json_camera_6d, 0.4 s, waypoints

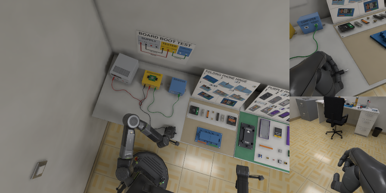R 726 645 1190, 49 31 81, -17 95 -26, 10, tips 17 29 106, 18 65 108, 7 44 74, -10 41 66, -22 39 60. L 250 308 1389, 40 34 85, -26 93 -25, 0, tips 18 -36 105, 19 -56 107, 7 -43 71, -10 -40 64, -21 -39 58. Base. Camera 1416, 0 -26 -97
{"right": {"position": [0.726, 0.645, 1.190], "rotation": [0.855, 0.014, -0.518, -0.174, 0.949, -0.262], "gripper": 0.010, "thumb": [0.017, 0.029, 0.106], "index": [0.018, 0.065, 0.108], "middle": [0.007, 0.044, 0.074], "ring": [-0.010, 0.041, 0.066], "little": [-0.022, 0.039, 0.060]}, "left": {"position": [0.250, 0.308, 1.389], "rotation": [0.878, 0.117, -0.465, -0.259, 0.932, -0.253], "gripper": 0.000, "thumb": [0.018, -0.036, 0.105], "index": [0.019, -0.056, 0.107], "middle": [0.007, -0.043, 0.071], "ring": [-0.010, -0.040, 0.064], "little": [-0.021, -0.039, 0.058]}, "base": [0.000, 0.000, 0.000]}

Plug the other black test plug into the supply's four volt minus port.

{"right": {"position": [0.726, 0.645, 1.190], "rotation": [0.855, 0.014, -0.519, -0.174, 0.949, -0.262], "gripper": 0.010, "thumb": [0.017, 0.029, 0.106], "index": [0.017, 0.065, 0.108], "middle": [0.007, 0.044, 0.074], "ring": [-0.010, 0.041, 0.066], "little": [-0.021, 0.039, 0.060]}, "left": {"position": [0.250, 0.309, 1.389], "rotation": [0.877, 0.117, -0.465, -0.259, 0.932, -0.254], "gripper": 0.000, "thumb": [0.019, -0.047, 0.099], "index": [0.021, -0.044, 0.100], "middle": [0.006, -0.043, 0.067], "ring": [-0.009, -0.040, 0.059], "little": [-0.020, -0.040, 0.055]}, "base": [0.000, 0.000, 0.000]}
